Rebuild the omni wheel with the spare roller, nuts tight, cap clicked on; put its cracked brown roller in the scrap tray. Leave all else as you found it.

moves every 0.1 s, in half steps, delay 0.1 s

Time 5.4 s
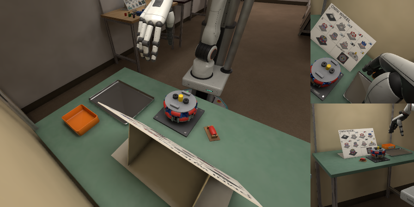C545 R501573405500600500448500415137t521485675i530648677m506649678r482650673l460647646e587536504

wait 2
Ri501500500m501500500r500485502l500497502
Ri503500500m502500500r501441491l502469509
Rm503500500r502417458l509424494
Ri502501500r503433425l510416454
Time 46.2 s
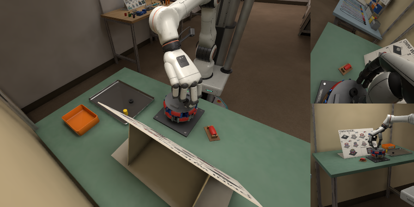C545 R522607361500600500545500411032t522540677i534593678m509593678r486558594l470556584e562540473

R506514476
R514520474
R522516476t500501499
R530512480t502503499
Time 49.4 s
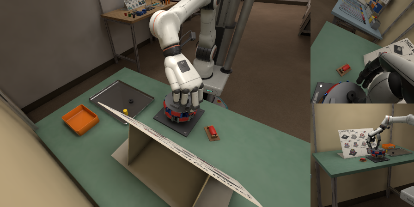C545 R523609356500600501545501411037t519535677i534593678m509593678r486558594l470556584e561542469

R538500497t505507499
R536500513t507506499
R530498526t511503500
R517498536t512497501
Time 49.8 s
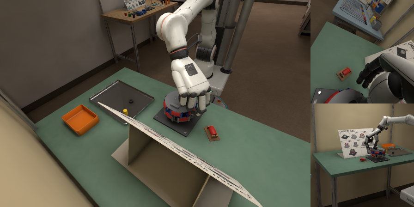C545 R530610354500600500546500411025t517547675i534593678m509593678r486558594l470556584e564540472

R493500538t507493502
R478498530t501494502
R468488521t497494502
R464480513t495495501
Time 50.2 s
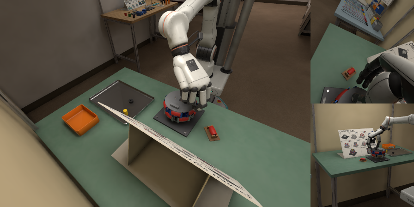C545 R530610360500600500545500411029t528543676i534593678m509593678r486558594l470556584e565539475

R466484495t493497500
R474496480t493499499
R492510472t497501500
R510516470t499502500
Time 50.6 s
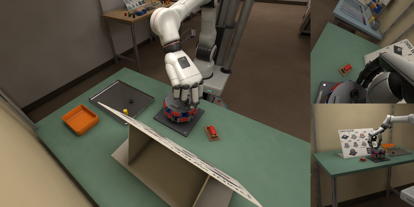C545 R523608359500600500545500411034t521538677i534593678m509593678r486558594l470556584e561541471

R524510474t501503500
R532504481t503506499
R538500497t506506499
R536498513t508505499
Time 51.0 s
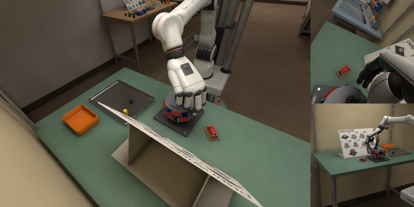C545 R527610353499600501546501411033t515539676i534593678m509593678r486558594l470556584e562541469

R530498526t511502500
R515498536t511496502
R493500538t506494502
R477496532t502495501
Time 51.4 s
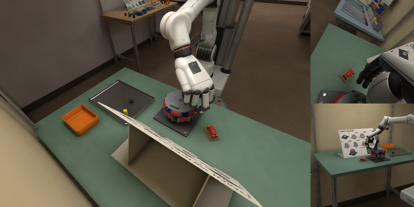C545 R532610358500600500546500411028t526544676i534593678m509593678r486558594l470556584e566539475

R468488521t498495501
R466480513t496496501
R468482505t494497500
R474486500t494499500
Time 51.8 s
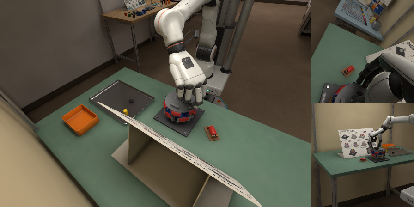C545 R526608362500600500545500411033t527539677i534593678m509593678r486558594l470556584e565539475

R488492498t497501500
Rt498502500
R500500502
hold
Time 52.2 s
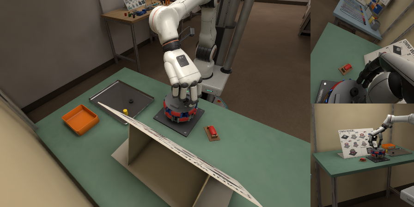C545 R522607361500600500545500411032t521540677i534593678m509593678r486558594l470556584e563540473

R500498500
R500502492
R500506484
R506512476
R514516472
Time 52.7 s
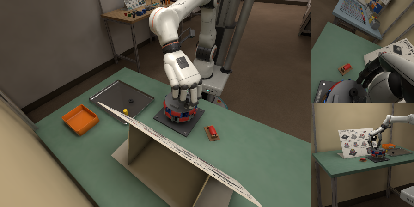C545 R522608359500600500545500411032t521540677i534593678m509593678r486558594l470556584e561541471

R522514474
R530508480t504504499
R538500495t506505499
R538498511t509504499
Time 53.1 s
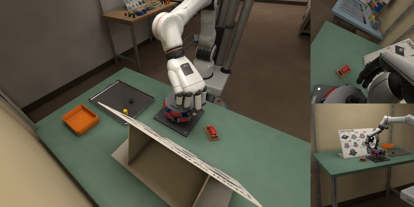C545 R527610353499600501546501411033t514539676i534593678m509593678r486558594l470556584e562541469

R530500526t511501500
R513500538t510496502
R491500536t505494502
R478496530t501495502
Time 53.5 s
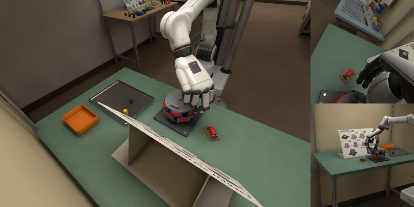C545 R532610358500600500545500411028t526544676i534593678m509593678r486558594l470556584e566539475

R468488521t498495501
R464482513t496496501
R466486495t494497500
R474496478t494499500
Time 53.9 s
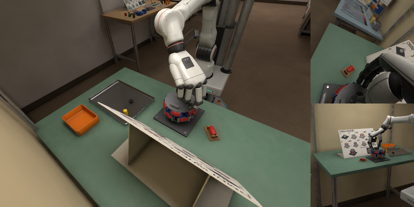C545 R525608362500600500545500411034t525538677i534593678m509593678r486558594l470556584e563540474

R492508470t497501499
R510514470t499502499
R524510476t500504499
R532504481t502507499
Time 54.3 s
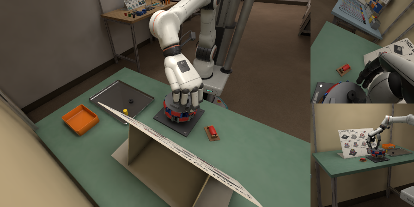C545 R524610355500600501545501411037t518535677i534593678m509593678r486558594l470556584e561542469

R538502495t505508500
R536500511t507506500
R530498526498502498500t511504500
R515498538t512497501
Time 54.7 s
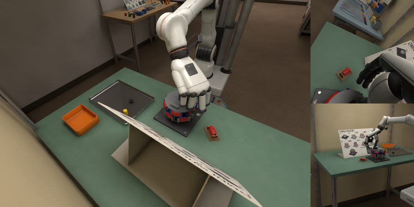C545 R530610354500600500546500411025t518547675i534593678m509593678r486558594l470556584e564540472

R493498538t505495501
R478498530t501494501
R470490522t499495501
R464482513t496494501
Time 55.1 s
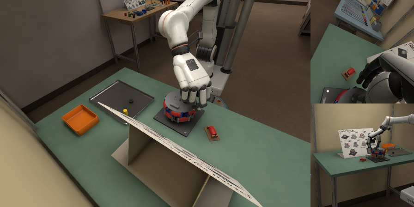C545 R529610361500600500545500411028t528544676i534593678m509593678r486558594l470556584e565539476

R466484495t494495501
R472496478t493498500
R492508470t496501500
R510514470
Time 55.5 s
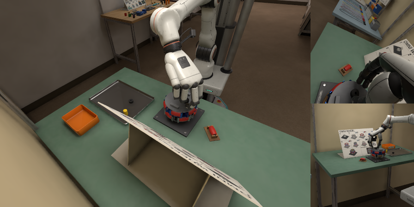C545 R523608360500600500545500411035t523537677i534593678m509593678r486558594l470556584e562540472

R524510476t499504499
R532504481t502506499
R538500495t505507499
R538498513t507505500
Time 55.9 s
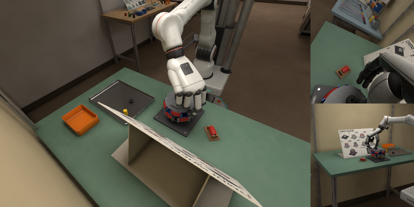C545 R527610353500600500545500411034t515538676i534593678m509593678r486558594l470556584e562541469

R538492531t511503500
R529488544t512497502
R499490546t503496501
R471494540t498497501
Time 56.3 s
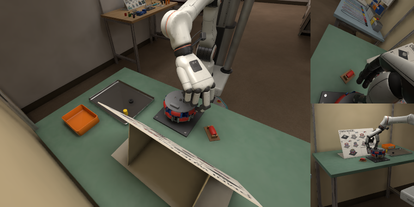C545 R533609358500600500545500411029t524543676i534593678m509593678r486558594l470556584e566539475

R458494523
R456494505t497498500
R466492493
R478490490
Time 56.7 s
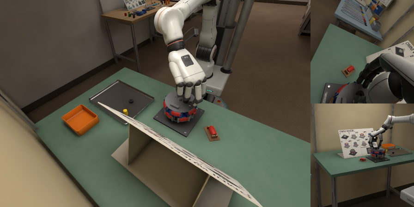C545 R525608363500600499545499411032t522540677i534593678m509593678r486558594l470556584e564539475

R490492494
hold
hold
hold
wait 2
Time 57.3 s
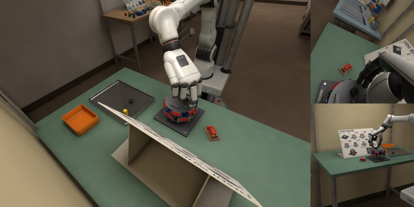C545 R523607361500600500545500411032t521540677i534593678m509593678r486558594l470556584e563540474

R502498502
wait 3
R508514512t500502500i500499500m500499500
R514526520500504500500i500498500m500498500
R510518516500528500500t500505499m500498499r500500499
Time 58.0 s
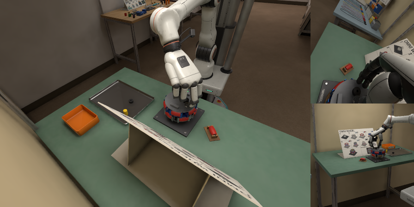C545 R524610363500600500544500410031t521540677i534592678m509592678r486558594l470556584e564539476

R504504506500552500500t500502500m500499500r500499500
R502498502500562502500
R500498502500560502500t500499500
R502498502498556502500
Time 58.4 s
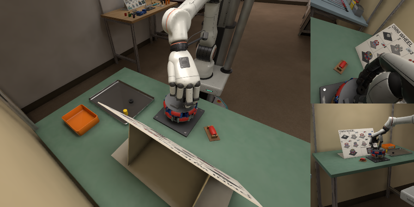C545 R525610364501600501503501400027t521543677i534591678m509591678r486557594l470556584e572537485

R500498502498554502500
R500498502500552502500
R500498500500550502500
R500498500500550504500
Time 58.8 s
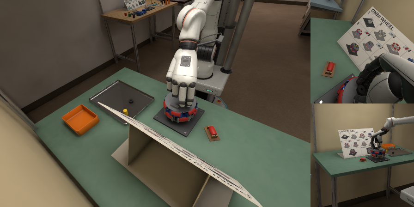C545 R525610364502600500464501407028t521542676i534591678m509591678r486557594l470556584e576536490

R500498500500552504500
R500498500500552502500
R500498500502554502500t500504500i500496500m500496500
R500498498502560502500t501505499i500498499m500497499r500500499
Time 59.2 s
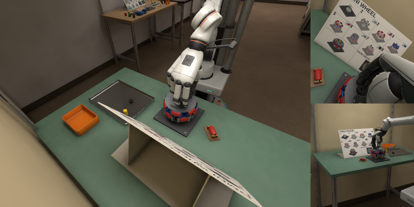C545 R525610364501600499431501428026t521543676i534590678m509590678r486557594l470556584e577536490

R498498498502566502500t501512497i499494498m500494498r500500496l501501497
R498496498502558504500t501511497i499495499m500495498r500500496l501501496
R498496498502534502500t501514496i499493498m500493497r500500496
R498498500502500502500t502514496r500500496l501501497
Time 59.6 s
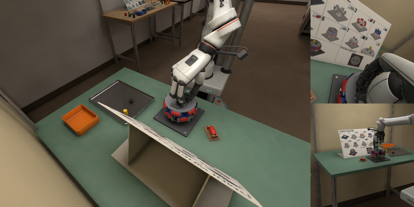C545 R525610363501600499408500460015t520549675i533584677m509586677r486557590l470556581e576537483

R498498502502462500500t503514496m500493498r500500496l501501497
R500498502502438500500r500501496l500501497
R500498502500432500500t502514496i499495499r500501496l500500497
R500498502498438500500r500501496l500501497
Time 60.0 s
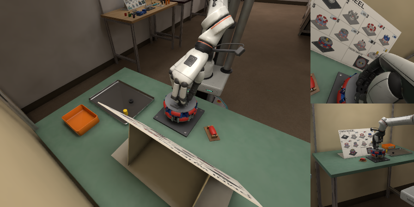C545 R525610364500600501430501429014t521550675i533585677m509586677r486557585l470558577e576536488

R498498502496446498500t502515496i499494499m499493497r499501496l500501497
R500498502498450498500
R500500502498450498500r499502498l500501498
R500500502498448498500
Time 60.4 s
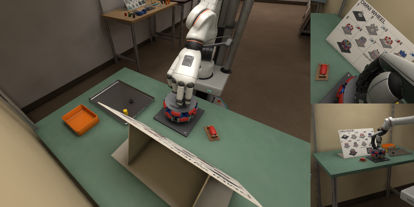C545 R525610364500600501463501407014t521550676i533584677m508585677r486559581l469559573e576536490

R500500502498448498500
R500500502498450498500i499493498r500502499
R500498500498448498500
R500498500500444498500
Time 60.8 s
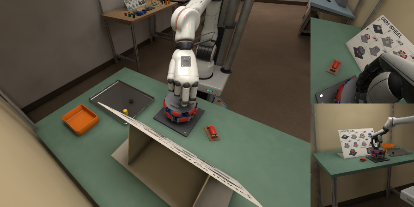C545 R524610364499600500502500400014t521550676i533584677m508585677r486561580l469560573e572536486

R500498500500438498500
R500498502500436498500i499495498m500494498
R502498502500452498500t501507498i500497499m500497499
R502498500502478498500t500499500i500501500m500500499
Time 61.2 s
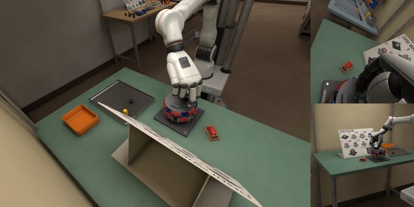C545 R524610364499600499543500410014t522549676i533584677m508585677r486561580l469560573e565539477

R502500500502512498500m500501500
R502500502502544498500t499499500i500502500m500502500
R502500504500562500500t499499499i500503500m500503500
R502498502500564502500t500498500i500503500m500503500
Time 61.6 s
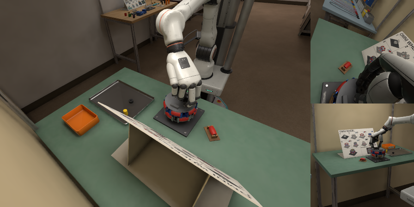C545 R524611364501600501520500402019t521546676i533586677m508587677r486561580l469560573e569537481

R502498502500560502500t500498500
R502498502500554502500t500498500i500501500r500499502l500499502
R502498502498552502500t500498500i500501500r500500504l500500503
R500498502498552504500i500502500m500501500r500500505l500500504
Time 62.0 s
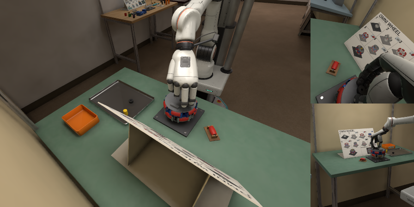C545 R525611364502600501482501402023t521544676i533588677m508589677r486560581l469559574e574536487

R500498502500552504500t500499501i501502501m501501501r500499505l501498506
R500498500500552504500t500499501r500499504l501498504
R500498500500552504500
R500498500502554502500t501503500i500498500m500498500r500498507l501498505
